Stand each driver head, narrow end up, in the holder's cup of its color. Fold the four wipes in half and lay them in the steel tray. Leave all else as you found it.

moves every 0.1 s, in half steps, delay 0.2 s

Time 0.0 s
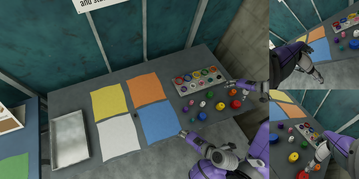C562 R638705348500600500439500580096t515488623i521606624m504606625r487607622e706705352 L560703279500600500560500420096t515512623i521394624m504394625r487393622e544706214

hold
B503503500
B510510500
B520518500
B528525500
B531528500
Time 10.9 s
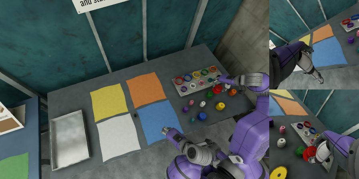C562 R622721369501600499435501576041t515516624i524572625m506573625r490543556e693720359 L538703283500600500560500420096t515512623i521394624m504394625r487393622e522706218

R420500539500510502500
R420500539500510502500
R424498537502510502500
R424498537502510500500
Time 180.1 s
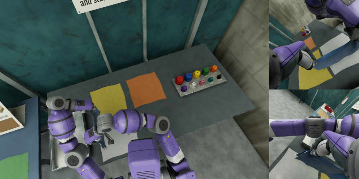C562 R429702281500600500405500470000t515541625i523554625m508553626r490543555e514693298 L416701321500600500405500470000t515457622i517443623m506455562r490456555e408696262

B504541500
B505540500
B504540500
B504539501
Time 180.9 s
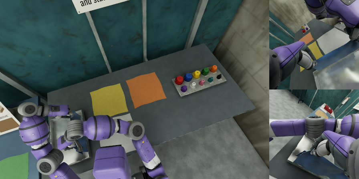C562 R396702274500600500405500470000t515541625i523554625m508553626r490543555e481693292 L384701315500600500405500470000t515457622i517443623m506455562r490456555e375696255

B503531500
B503529500
B503527500
B503525500
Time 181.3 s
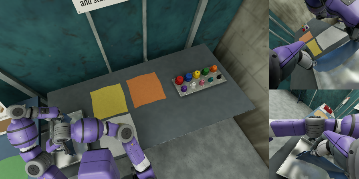C562 R383702271500600500405500470000t515541625i523554625m508553626r490543555e468693289 L371701312500600500405500470000t515457622i517443623m506455562r490456555e362696252

B502522500
B502520500
B502517500
B502515500
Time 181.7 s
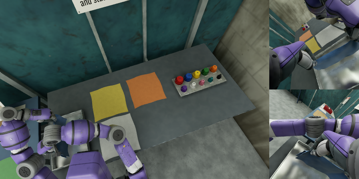C562 R374702269500600500405500470000t515541625i523554625m508553626r490543555e458693287 L361701310500600500405500470000t515457622i517443623m506455562r490456555e352696250

B501512500
B501509500
B501506500
hold
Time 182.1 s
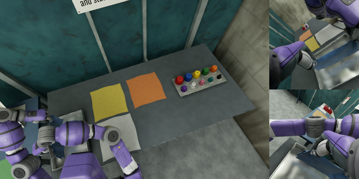C562 R369702268500600500405500470000t515541625i523554625m508553626r490543555e453693286 L356701309500600500405500470000t515457622i517443623m506455562r490456555e347696249

hold
hold
hold
hold
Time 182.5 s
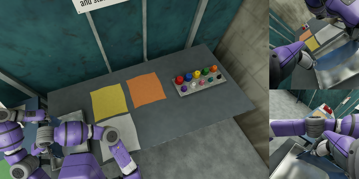C562 R368702268500600500405500470000t515541625i523554625m508553626r490543555e453693286 L355701309500600500405500470000t515457622i517443623m506455562r490456555e347696249

hold
hold
hold
hold
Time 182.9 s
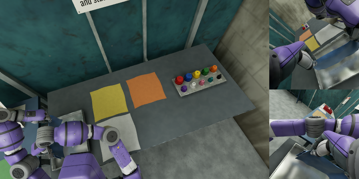C562 R368702268500600500405500470000t515541625i523554625m508553626r490543555e453693286 L355701309500600500405500470000t515457622i517443623m506455562r490456555e347696249

hold
hold
hold
hold
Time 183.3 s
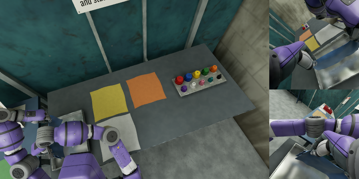C562 R368702268500600500405500470000t515541625i523554625m508553626r490543555e453693286 L355701309500600500405500470000t515457622i517443623m506455562r490456555e347696249

hold
hold
hold
hold
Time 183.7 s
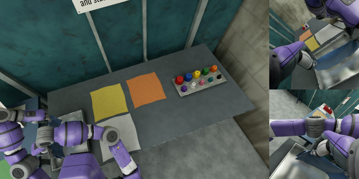C562 R368702268500600500405500470000t515541625i523554625m508553626r490543555e453693286 L355701309500600500405500470000t515457622i517443623m506455562r490456555e347696249

hold
hold
hold
hold
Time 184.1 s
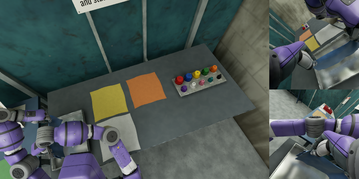C562 R368702268500600500405500470000t515541625i523554625m508553626r490543555e453693286 L355701309500600500405500470000t515457622i517443623m506455562r490456555e347696249

hold
hold
R500502500 L500502500
Re504494504 Le490498495
Re506488506 Le483492489
